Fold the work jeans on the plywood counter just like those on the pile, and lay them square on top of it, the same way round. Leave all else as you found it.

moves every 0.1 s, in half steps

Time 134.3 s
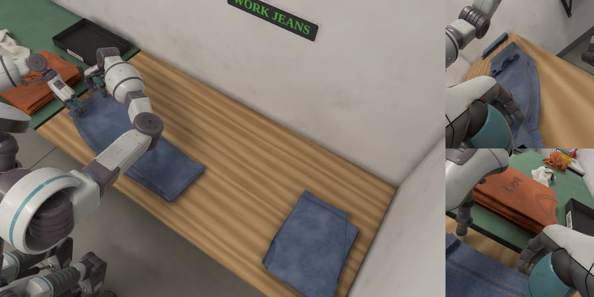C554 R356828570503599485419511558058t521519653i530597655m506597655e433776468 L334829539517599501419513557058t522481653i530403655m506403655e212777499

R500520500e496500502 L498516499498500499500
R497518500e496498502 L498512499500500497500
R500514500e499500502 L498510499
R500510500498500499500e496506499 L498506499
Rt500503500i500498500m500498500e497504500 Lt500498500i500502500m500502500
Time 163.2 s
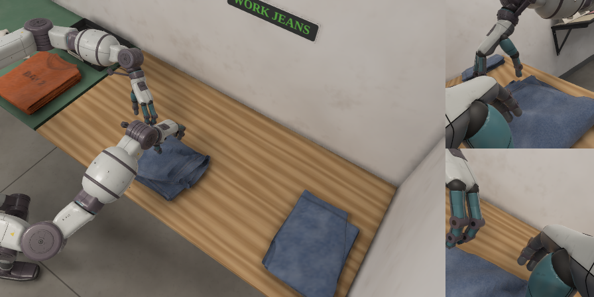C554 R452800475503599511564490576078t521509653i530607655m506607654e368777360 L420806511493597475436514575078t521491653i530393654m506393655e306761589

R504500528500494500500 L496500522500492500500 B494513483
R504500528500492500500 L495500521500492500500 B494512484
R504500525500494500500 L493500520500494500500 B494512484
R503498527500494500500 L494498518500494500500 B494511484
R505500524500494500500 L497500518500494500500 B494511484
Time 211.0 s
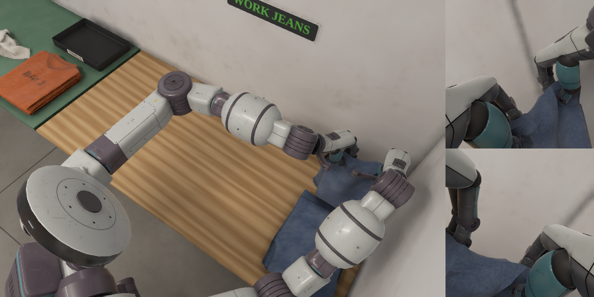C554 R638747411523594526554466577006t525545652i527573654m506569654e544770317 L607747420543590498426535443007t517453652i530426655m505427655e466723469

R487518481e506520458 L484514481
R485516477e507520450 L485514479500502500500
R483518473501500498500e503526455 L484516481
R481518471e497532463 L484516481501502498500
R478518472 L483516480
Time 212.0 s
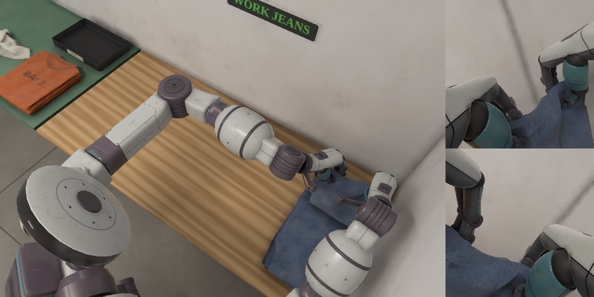C554 R629758397524593528554463576006t526545652i527573654m506569654e543787298 L599759409545589498425537445006t517454652i530427655m505427655e465728470

R481526471500500500500 L484524478501502498500
R481528471501500498500 L483524480
R480528473 L482528477501502498500
R480530473503500500500 L482528477
R480530473 L482530477501502498500
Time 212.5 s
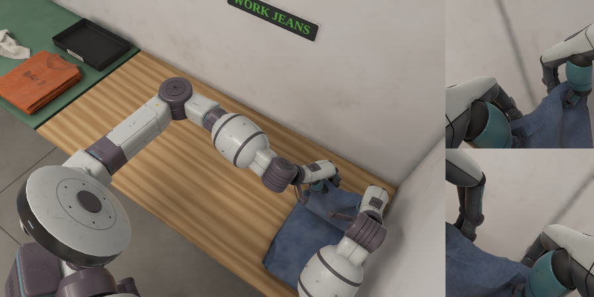C554 R624766390525592529554461575006t526545652i527573654m506569654e539797290 L595766404546589499425538446006t517453652i530427655m505427655e465732471

R478532472 L482530477
R480530470501502498500 L482530477503502500500e505512496
R480532470 L482530477504502498500e505510496
R480534473503500500500 L482532474e505512496
R480532473503500500500 L482532477501502498500e505518496
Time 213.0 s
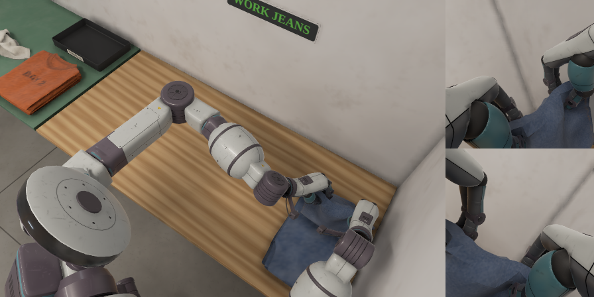C554 R619775383527591531554459574006t526545652i527573654m506569654e534807281 L590775398547588500424540449006t517453652i530427655m505427655e466736470

R481532471 L482532477501502498500e505518496
R478532472501500498500 L481532476502502497500t508469487i499521491e506516495
R478530472502500497500 L482530474t507474490i500517493m501511495e508516493
R478532469 L482530474502502497500t508471489i500519492m501512495e508518493
R480532470503500500500 L482532474t507477492i500516494m501510496e506518495
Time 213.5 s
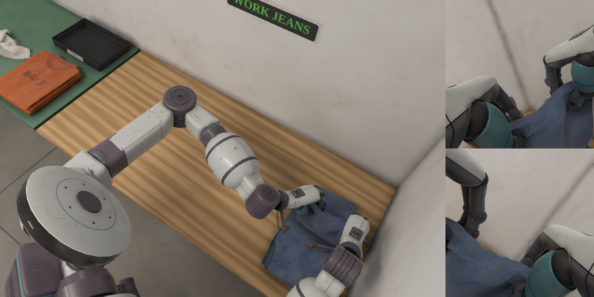C554 R614784375529590532553457573006t526545652i527573654m506569654e527815272 L586784391549587501425543451007t517454652i530427655m505427655e467740469

R478532472503500500500 L482532474501502498500t506484495i499511496m501508497
R478532472 L482530474501502498500t506482495i499512496
R478532472501500498500 L481532476502502497500t506483495i500511496
R481530471504502498500 L481530476t506481494i500512495
R481530471 L481532476502502497500t505483495i499511496e509512492
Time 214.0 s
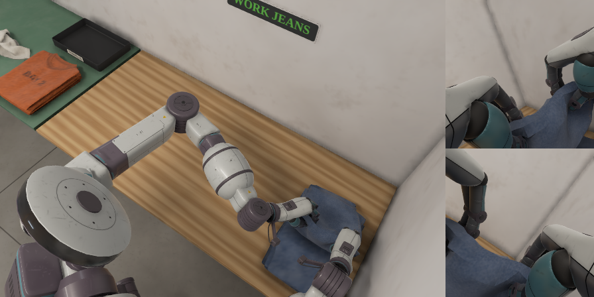C554 R609792367530589534554454571006t525545652i527573654m506569654e519823263 L581792385551586502425545452008t518454653i530426655m505426655e469746468

R480530473501500498500 L482532474t505481494i499513496e510512490
R480530473501500498500 L482528474503502500500
R481528471 L482528474503502500500t505482495i500512496
R481528471503500500500 L483528475502502497500t505483495
R480526473504500498500 L482528477
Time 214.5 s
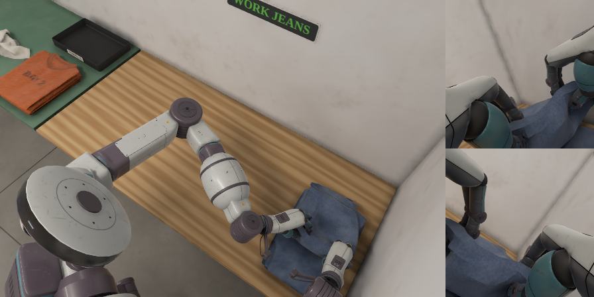C554 R604801360531588536553452570006t525545652i527573654m506569654e511829255 L576801378552585503425548455008t518454653i530426655m505426656e471751465

R480526473 L482528477502500497500e510514490
R482524474501500498500 L483524475t505481493i499513495m501509496
R482524474502500497500 L483524475502502497500t505483495i499512496
R482522474 L483524475
R481522476503502500500 L484524478502500497500
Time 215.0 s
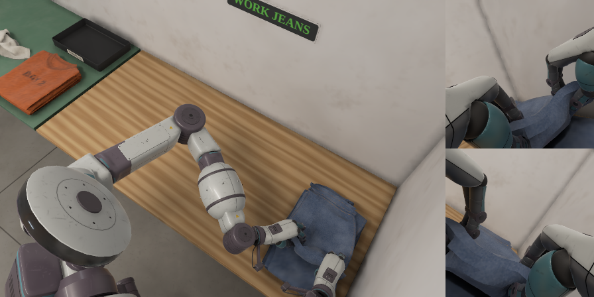C554 R599807354533586538552450569006t525545652i527573654m506570654e502833247 L572807372554584504426550456008t518455653i530426655m506426655e473756462

R482520477503502500500 L484520478t505481493i499513495
R483520475501500498500 L484520478502500497500e511514485
R483516475502500497500 L485518477t506477492i499515494m500511496e511512485
R483516475 L487518478502500497500t506474490i500517493m500512495e511514485
R484516478503500500500 L485516479t507471489i500519493m500513495e508514489
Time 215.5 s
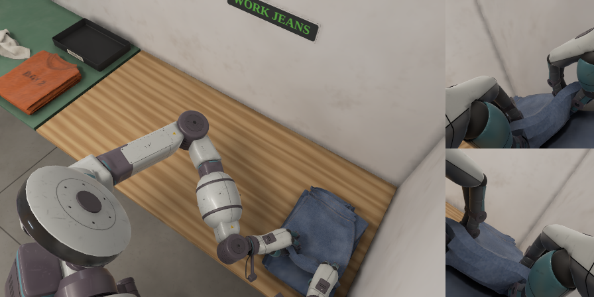C554 R595812348535585540552447567006t525545652i527573654m506570654e494836240 L568812367557582506427553457007t518454653i530427655m505427656e476760459

R485514479504500498500 L485516479501500496500t507468487i499521491m501514494e509516484
R485514479 L487514481t508465485i498523490m501515493
R487512481501500498500 L487514481502500497500
R487510483501500498500 L489512482
R489510485503500500500 L489510485501500498500
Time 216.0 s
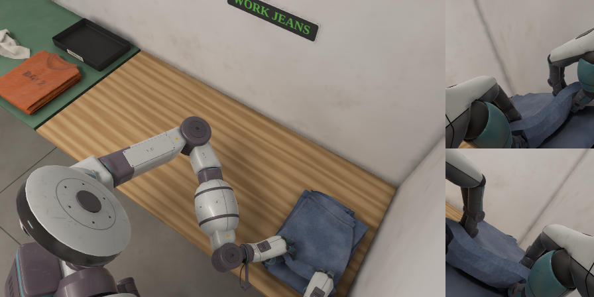C554 R592815343537583542550445566006t525545652i527573654m506570654e487837235 L565816362559581507429556457006t516454653i527427655m505427655e478764455

R493506490 L494506491
R496502495500500500500
L500502497
hold
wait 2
R498496499t501532487i502477491 L500496497t509466485m502514493
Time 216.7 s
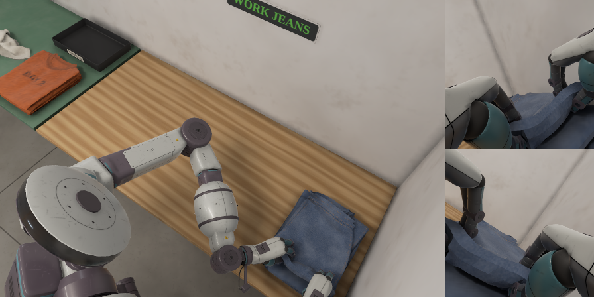C554 R591816342537583542550444566006t525545652i527573654m506570654e485837233 L564816362559580507429556458006t516454653i527427655m505427655e478765455

R498492499t499524491i502483493m500492496 L500492497t508474490i502518493m502511495
R498488496t497506498i502495498m500501499 L498490496499502502500t506492497i503506497m501503497
R496490495496500502500t496498500i500499500m500503500 L496490492498502503500t505501500i502502500m501501499e503488500
R493490492495500504500t495494501i500503500m500507500 L494490491498500503500t504506501i501498500m500497499
R493490490495500504500t496497500i500501500m500503500 L491490488496500505500t504503501i501500500m500499500
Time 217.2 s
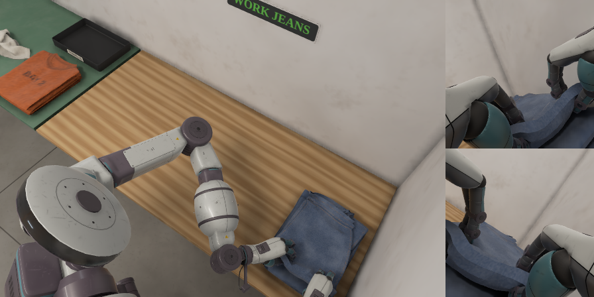C554 R590813341535584540551446567017t522539654i530576655m506576655e487836232 L563814360558582506428554457015t520460654i530424655m506424655e479763454

R491492488t497496500i500504500m500505500 L490492490496500505500t503505500i500497499m500496499
R491494488498500503500t499499500i500501500m500502500 L490494490498500503500t503501499i500500499m500500499
R491494488496500505500t499496499i500504499m500505499 L490494490498500503500t502504499i500496499m500497499
R491492488495500504500t500498499i500501499m500501499 L491492488496500505500t501502499i500498500
R491494488496500502500t500495499i500504500m500503500 L491494488498500506500t500505499i500494500m500495500
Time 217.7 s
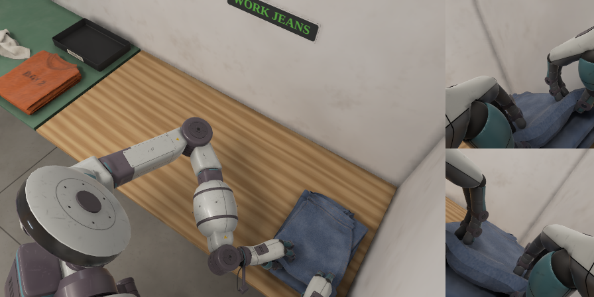C554 R588812338533587538553450569025t520535653i530580654m506581654e487834230 L561812357554584503426550456024t523465653i530421654m506420654e479763454

R493494490496500502500t501496500e502496494 L490496490499500504500t499503500i500497501m500497501
R494494488495500504500t501495500i500505500m500505500e504496495 L490494490498500503500t499504500i500495500m500495500e505494496
R493492490t501499500i500502500m500502500 L490492490496500505500m500497500
R491490488498500503500t501497500i500505500m500505500 L490490490t499505500i500495500m500495500
R491488488496500505500t501499500i500502500m500502500 L490488490499500504500t499501500i500498500m500498500
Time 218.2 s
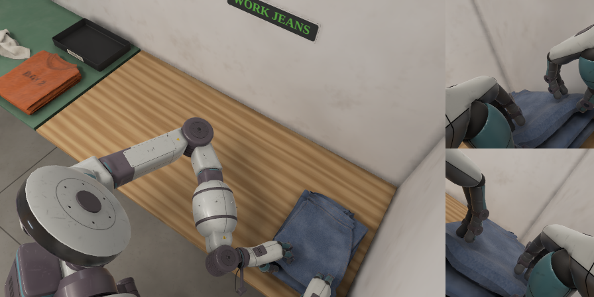C554 R585810335531588535554453570036t521530653i530586655m506586654e488833228 L558810355551586502424547455036t522470653i530414654m506414654e480763453

R494482491495500504500t501495500i500505500m500505500 L492482491498500506500t499504500i500496500m500496500
R495478494496500502500t500493500i500507500m500507500 L493476492496500505500t500506500i500494500m500494500
R496476495t500490500i500510500m500510500 L496472495496502505500t500510500i500490500m500491500e502480504
R495474496499502502500t500489500i500511500m500511500 L497472498498504506500t500511500i500489500m500489500e501474506
R496472499500504503500i500508500 L496466499500504507500t500509500i500491500m500491500e497474510
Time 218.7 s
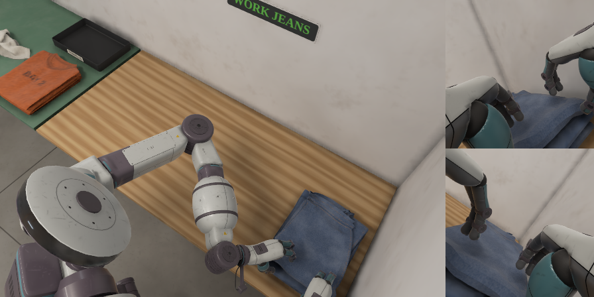C554 R584804333530590532555456571059t521518653i530598655m506598654e491830226 L556804353547588499421542455057t521481653i530403654m505403654e481759453

R493470502502506501500 L493462502498506509500e492474514
R491466506500506500500 L490460507497506510500e489472519
R487464508500506500500 L486458512497506510500e485470524
R483464510502506501500 L484456515497508510500e481466526
R479468515502506501500 L483454517499508512500
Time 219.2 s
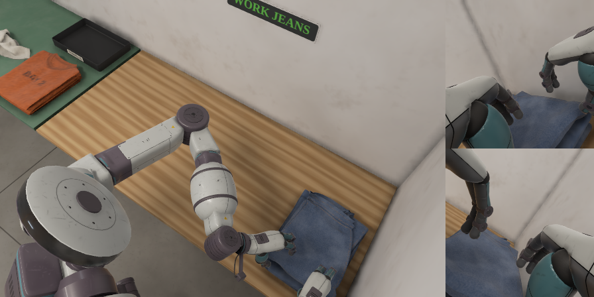C554 R581795335531590532560456567064t521516653i530601655m506600654e495829229 L552793356538592495415534460065t521484653i530399654m505399654e478751458

R479470519500506500500 L479456519498508513500
R476474522499506502500 L477460521496508512500
R473478523500506503500 L477466525496508512500e467472535
R474482525502506501500 L477468525497508510500
R475484524500506500500 L478470523497506510500
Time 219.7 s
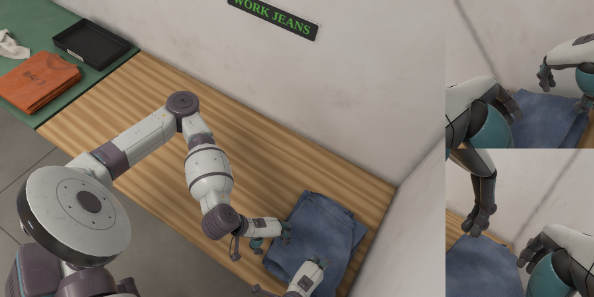C554 R574789341532590531564456563064t521516653i530601655m506601654e499829234 L546783361528595491409524466065t521484653i530399654m505399654e470744467

R477488521500506500500 L479474522497506510500
R481490519500504500500 L482478521498506509500
R485494517500504500500 L485482517500504507500
R490496510 L491490508499502504500
hold
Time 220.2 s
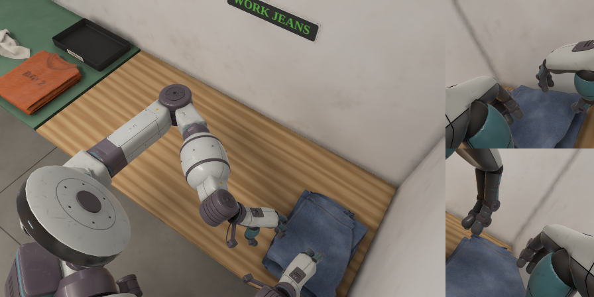C554 R570787345533590530566456561064t521516653i530601655m506601654e501830239 L541779365522597489407518469065t521484653i530399654m505399654e464741472

hold
hold
hold
B495504500
B485511500
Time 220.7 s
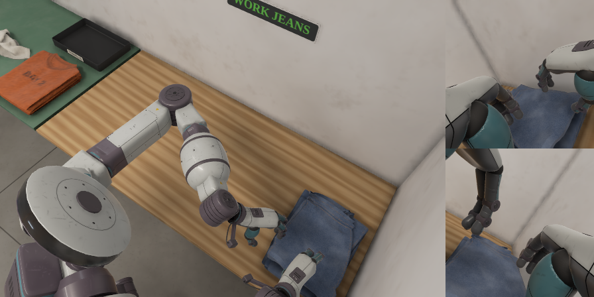C554 R570787345533590530566456561064t521516653i530601655m506601654e500830239 L541780365522597489407517469065t521484653i530399654m505399654e463741472

B474518500
R489492502500500500500 B465525500
B458530500
B454533500
B452533500
